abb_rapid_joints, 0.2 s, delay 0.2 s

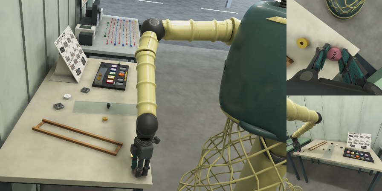R joints 88 -16 57 93 -94 -58 74, 448 346 25, 0 0 -100, -60 80 0, 39. Torso joints 843. Base. Camera 319 1169 835, 17 -86 -48, -96 -26 13
MoveAbsJ [87.6,-16.3,57.4,92.7,-94.2,-58.5,74.1], vmax, fine, tool0;
g_MoveTo 38.7;
Set_torso [843.2];
Set_base [0.0,0.0,0.0];

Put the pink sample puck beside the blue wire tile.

MoveAbsJ [90.3,-13.7,59.4,96.4,-93.4,-59.6,73.2], vmax, fine, tool0;
g_MoveTo 28.8;
Set_torso [848.2];
Set_base [-0.2,0.0,0.0];
